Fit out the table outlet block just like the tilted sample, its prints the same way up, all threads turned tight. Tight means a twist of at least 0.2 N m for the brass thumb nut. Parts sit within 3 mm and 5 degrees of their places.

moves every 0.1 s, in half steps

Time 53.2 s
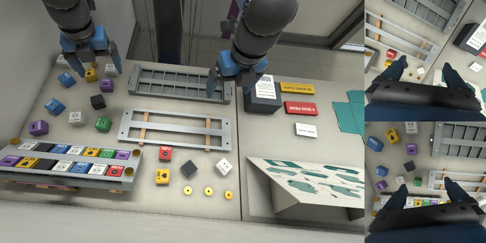C566 R451608334500600500598500518094e450573410 L541602317500600500598500518094e551562394

R500500500500500500472
R497500508
R491500519
R480502541
R468504564
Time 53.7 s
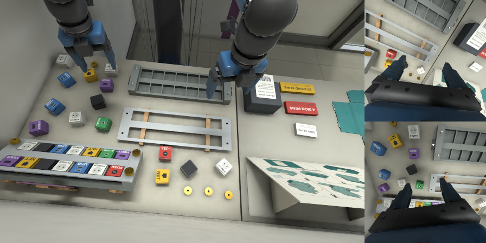C566 R448609340500600500598500518066e450574414 L541603316500600500598500518094e551562394

R462504579
R461502583
R468502568
R479504543
R489502521
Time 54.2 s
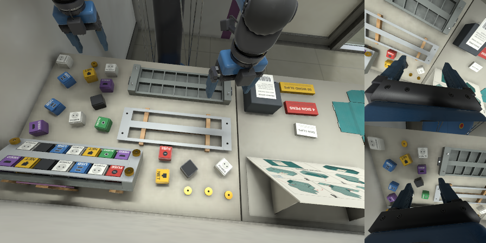C566 R440609357500600500598500518066e452573433 L541602317500600500598500518094e551562394

hold
R500500500
hold
hold
R500504502 L500502502
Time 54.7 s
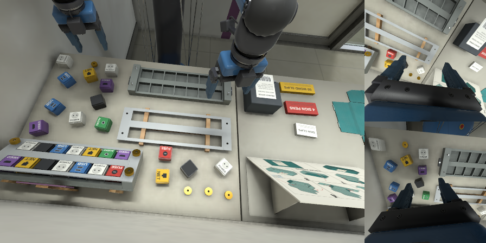C566 R440610358500600500598500518066e453573433 L541603316500600500598500518094e551562394

R500514500e500514500 L500514502e500516500
R500528500e500532500 L500530500e500532500
R500542498e500542500 L500542500e500542500
R500550498e500542502 L500548498e500542502
R500548500e500540502 L500548500e500542502
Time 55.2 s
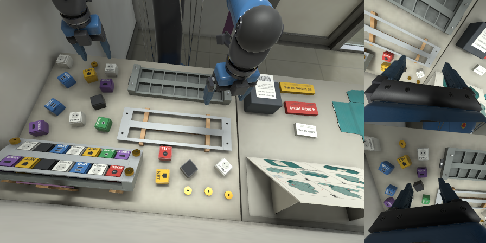C566 R440620357500600500598500518066e453581434 L541613316500600500598500518094e551570394

R500542502e500540502 L500542500e500540500
R500540502e500540502 L500540502e500540500
R500540500e500540500 L500538502e500540500
R500538500e500540500 L500538500e500540500
R500536500e500540500 L500538498e500540500
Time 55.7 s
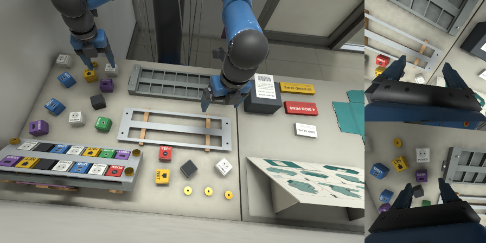C566 R440631358500600500598500518066e453592434 L541623317500600500598500518094e551581394

R500538500e500540500 L500538500e500540500
R500538500e500540500 L500538500e500540500
R500534500e500540498 L500534500e500540500
R500522500e499538496 L500522500e500536498
R500510500 L500508500
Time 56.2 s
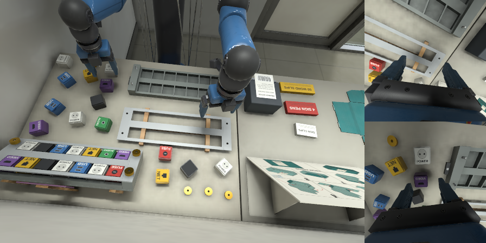C566 R440640358500600500598500518066e453603433 L541633317500600500598500518094e551592394

hold
hold
L500502502
hold
R498500500
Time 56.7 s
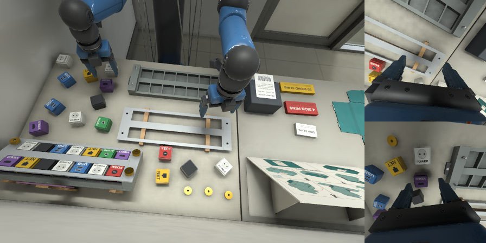C566 R440640358500600500598500518066e453603433 L541633317500600500598500518094e551592394

R486500500500494500500
R467500501500486500500
R439500503500474500500
R411500503500462500500
R387500501500452500500
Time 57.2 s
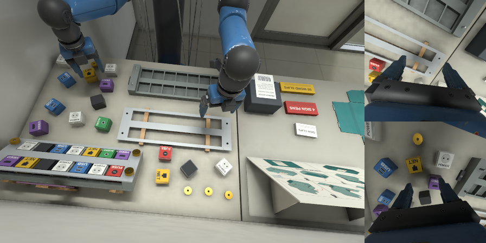C566 R424640358501600500591499541066e454604430 L541633317500600500598500518094e551592394

R372502501500446502500
R380512503500450502500
R396522503500456502500
R427530503500468502500
R455532501500480502500
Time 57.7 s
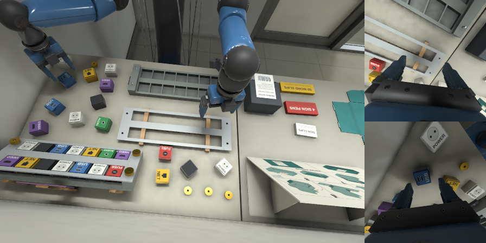C566 R397646359501600500568499573066e449604418 L541633316500600500598500518094e551592394

R480520501
hold
hold
hold
R498500500
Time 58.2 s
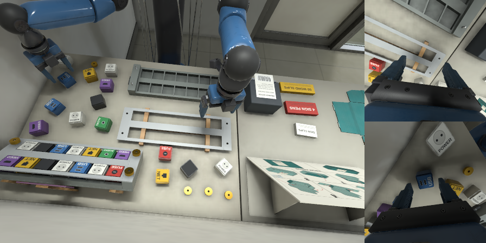C566 R396647359500600500567500574066e448604417 L541633317500600500598500518094e551592394

R498506500500498502500
R500518500
R502528502500498500500
R500534500
R500528500500498500467
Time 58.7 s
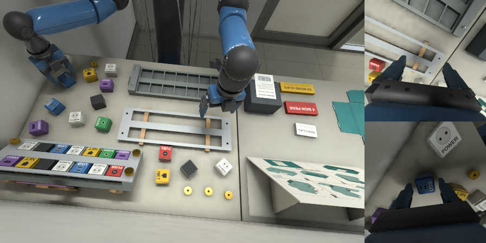C566 R395654359500600500566500575066e449604418 L541633317500600500598500518094e551592394

R500516500
R500506500500500500500
hold
hold
hold
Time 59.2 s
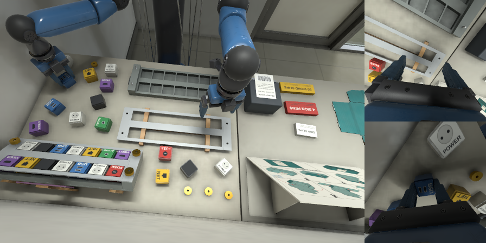C566 R395655359500600500565500576044e449604418 L541633317500600500598500518094e551592394

hold
hold
R500480500
R502458500
R514440502500498500500
R530432502500494500500
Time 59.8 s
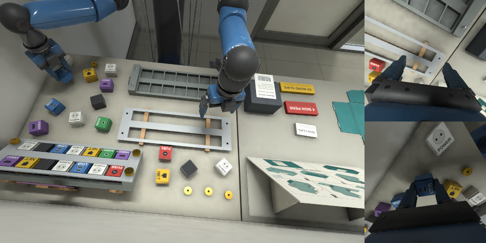C566 R397647359500600500565500576044e449604418 L541633317500600500598500518094e551592394

R556444506500490500500
R582464508500486498500
R603482511500482498500
R617496513500480498500
R623502514500478498500
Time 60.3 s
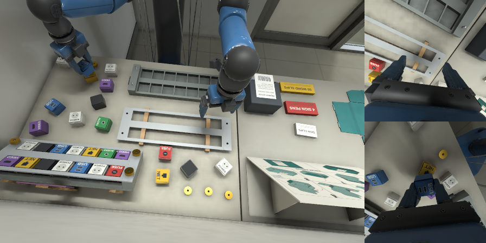C566 R424638362499600500552500586044e455604429 L541633317500600500598500518094e551592394

R624502512500478498500
R624500512500478498500
R622500512500478498500
R622502512500478498500
R624502512500480498500
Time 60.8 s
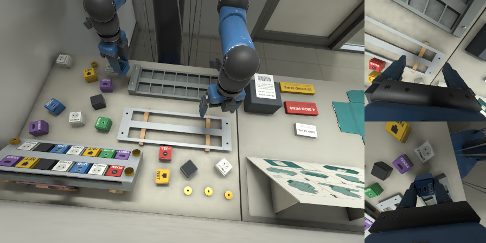C566 R454638364499600500535500594044e449602441 L541633317500600500598500518094e551592394

R624502512500480498500
R624502512500478498500
R624502512500478498500
R620502512500480498500
R604500509500482498500
